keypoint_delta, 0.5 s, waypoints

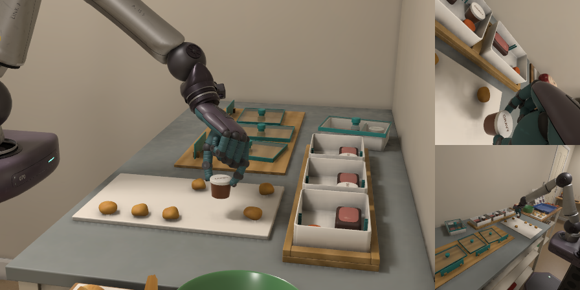R 9 382 1033, -17 94 -30, 86 0 -50, 23, tips 15 20 124, 15 72 125, 7 44 66, -10 41 59, -21 40 53. Base. Camera 1322, 0 30 96, 100 0 0

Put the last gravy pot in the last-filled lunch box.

R577476454509494479490501512t501507499i501493498m500501499r499501499l500500500 B500500500
